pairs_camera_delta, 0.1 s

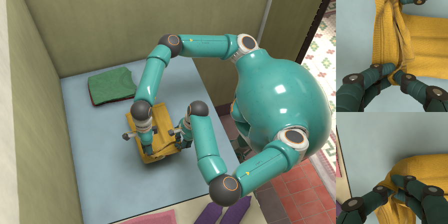R -78 156 1338, 6 68 73, -28 -69 67, 0, tips 0 -4 146, 12 6 147, -12 8 147. L 44 123 1360, -26 54 80, -37 -82 44, 0, tips 0 9 145, 12 -4 146, -12 -6 147. Base. Camera 1340, -2 -55 -84

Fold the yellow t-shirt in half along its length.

R: position x=-4 y=-11 z=+2 rotation rx=-0.9 ry=+0.1 rz=-0.7 thumb thumb_x=+0 thumb_y=+26 thumb_z=-17 index index_x=+0 index_y=-21 index_z=-11 middle middle_x=+0 middle_y=-23 middle_z=-12 | L: position x=-3 y=-10 z=+2 rotation rx=-0.7 ry=+0.1 rz=+0.6 thumb thumb_x=+0 thumb_y=-25 thumb_z=-14 index index_x=+0 index_y=+20 index_z=-11 middle middle_x=+0 middle_y=+20 middle_z=-11 | base forward=+0 left=+0 turn_left=+0.0
